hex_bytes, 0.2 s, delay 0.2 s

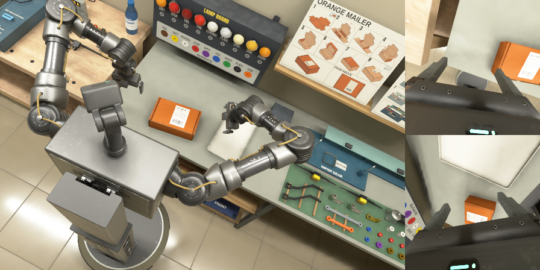R 329 1168 701, -7 93 37, 3 37 -93, 110. L -132 1168 829, 4 98 17, 96 0 -27, 110. Base. Camera 1369, 16 88 46, 98 -18 0

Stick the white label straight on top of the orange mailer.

done
